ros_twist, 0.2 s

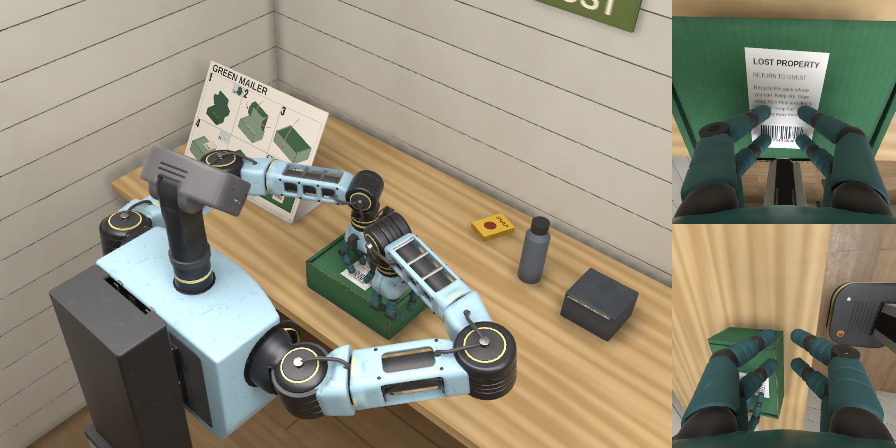R 411 -147 171, 21 1 -98, -98 -2 -21, 14, tips 19 -15 132, 19 15 131, -19 16 131, -19 -15 131. L 505 25 96, 2 0 -100, 2 -100 0, 27, tips 18 22 131, 19 -21 131, -19 -22 131, -19 22 131. Base. Camera -445 -794 1290, 55 53 -65, 69 -73 0

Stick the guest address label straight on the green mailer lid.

right_twist: {linear: {x: 0.003, y: 0.000, z: -0.001}, angular: {x: 0.00, y: 0.00, z: 0.00}}
right_gripper: {position: 0.048}
right_thumb: {thumb_x: 0.000, thumb_y: -0.063, thumb_z: 0.000}
right_index: {index_x: 0.000, index_y: 0.060, index_z: 0.000}
right_middle: {middle_x: 0.000, middle_y: 0.062, middle_z: 0.000}
right_ring: {ring_x: 0.000, ring_y: -0.061, ring_z: 0.001}
left_twist: {linear: {x: -0.001, y: 0.012, z: 0.129}, angular: {x: 0.00, y: 0.00, z: 0.00}}
left_gripper: {position: 0.061}
left_thumb: {thumb_x: 0.001, thumb_y: 0.049, thumb_z: -0.002}
left_index: {index_x: 0.000, index_y: -0.049, index_z: -0.002}
left_middle: {middle_x: 0.000, middle_y: -0.045, middle_z: -0.002}
left_ring: {ring_x: 0.000, ring_y: 0.049, ring_z: -0.003}
cmd_vel: {linear: {x: 0.000, y: 0.000}, angular: {z: 0.00}}
